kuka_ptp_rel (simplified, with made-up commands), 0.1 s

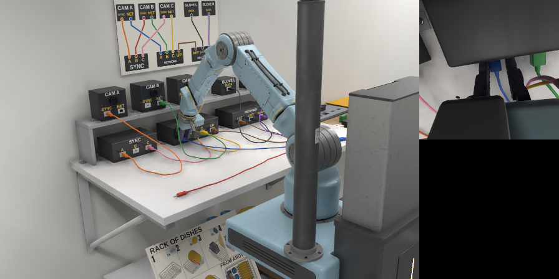R joints 4 48 -1 85 1 27 -19, 729 -53 897, 41 0 -91, 1 -100 0, 22. Torso joints 505. Base. Camera -604 895 1401, 74 -60 -30, -64 -77 -4

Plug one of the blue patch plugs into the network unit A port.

PTP_REL {A1 0.93, A2 -2.02, A3 1.13, A4 1.47, A5 -0.50, A6 0.76, A7 -1.68}
